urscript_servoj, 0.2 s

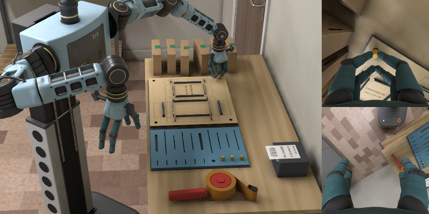R joints 118 60 -102 108 -73 98 138, 437 -254 1168, 0 0 -100, 0 100 0, 112, tips 19 -66 131, 19 66 131, -19 66 131, -19 -66 131. L joints 65 83 -110 52 -61 54 -65, 300 686 847, 0 0 -100, 91 -42 0, 6, tips 19 11 131, 19 -12 131, -19 -6 130, -19 5 130. Torso joints 782. Base. Camera 1151 -1137 2056, -44 69 -57, 85 53 -2
servoj([2.0565, 1.0506, -1.7730, 1.8934, -1.2737, 1.7053, 2.4092]) # right
rq_move(0) # right
set_thumb([0.019, -0.066, 0.131]) # right
set_index([0.019, 0.066, 0.131]) # right
set_middle([-0.019, 0.066, 0.131]) # right
set_ring([-0.019, -0.066, 0.131]) # right
servoj([1.1366, 1.4501, -1.9240, 0.9154, -1.0670, 0.9391, -1.1272]) # left
rq_move(240) # left
set_thumb([0.019, 0.011, 0.131]) # left
set_index([0.019, -0.012, 0.131]) # left
set_middle([-0.019, -0.006, 0.130]) # left
set_ring([-0.019, 0.005, 0.130]) # left
set_torso([0.782])
set_base([0.000, 0.000, 0.0000])

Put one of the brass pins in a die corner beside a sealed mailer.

servoj([1.1122, 1.4277, -1.9288, 0.8888, -1.0350, 0.9248, -1.1424]) # left
rq_move(255) # left
set_thumb([0.019, 0.002, 0.127]) # left
set_index([0.019, 0.005, 0.124]) # left
set_middle([-0.019, 0.006, 0.124]) # left
set_ring([-0.019, -0.006, 0.124]) # left
